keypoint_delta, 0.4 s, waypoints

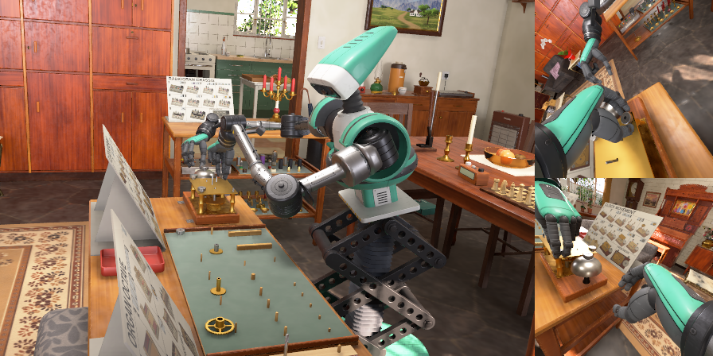R -226 499 1859, 12 85 -51, -64 -32 -70, 37, tips 15 21 124, 24 73 126, 6 73 125, -10 41 66, -21 40 59. L -113 479 1690, -2 100 0, 38 1 -93, 24, tips 15 -26 125, 24 -66 125, 6 -66 126, -10 -43 56, -22 -42 51. Base. Camera 595, 2 27 96, 100 -8 0

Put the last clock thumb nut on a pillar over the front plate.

R500500500497499497503501503t500500500m500499500l499500499 L500497499504500492497499510t500505500i500495500m500494500r500503508l501502506 B500500500
